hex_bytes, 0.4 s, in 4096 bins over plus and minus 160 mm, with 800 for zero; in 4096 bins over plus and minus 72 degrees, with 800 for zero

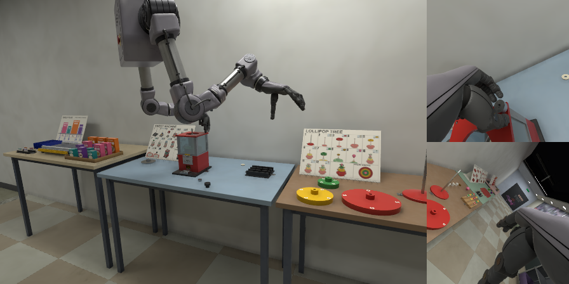R 284 90 993, 19 92 -34, 90 -31 -32, 96, tips 15 -12 123, 26 105 124, 5 106 125, -16 106 122, -40 102 103. L -57 256 1704, 1 100 -1, -22 -1 -98, 32, tips 15 -23 125, 23 -70 126, 5 -71 125, -11 -40 66, -27 -38 60. Base. Camera 524, -1 20 98, 100 4 0

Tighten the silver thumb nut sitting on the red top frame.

8008008008008008000008008008008008008008008008008008008008008008007F17EF7FB7FE80A28AAA2800800800800800800800800800800800800800800800800800800
